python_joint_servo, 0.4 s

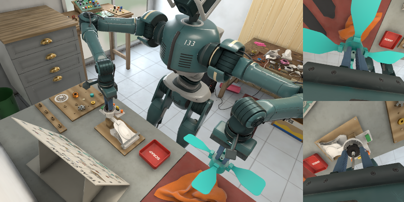R joints 98 36 -107 108 -87 76 -95, 425 -126 959, -1 1 -100, -25 -97 -1, 33. L joints 119 80 -108 107 -82 99 -152, 387 414 1076, 0 -1 -100, 2 -100 1, 13. Torso joints 429. Base. Camera 821 459 1615, -58 -47 -67, -68 73 7
right.servo_j([1.716, 0.629, -1.870, 1.883, -1.512, 1.328, -1.660])
right.gripper.move(0.033)
left.servo_j([2.081, 1.404, -1.880, 1.873, -1.426, 1.730, -2.656])
left.gripper.move(0.013)
torso.move(0.429)
base.move(0.000, 0.000, 0.000)

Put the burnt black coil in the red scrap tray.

right.servo_j([1.781, 0.640, -1.817, 1.889, -1.437, 1.402, -1.672])
right.gripper.move(0.000)
left.gripper.move(0.000)
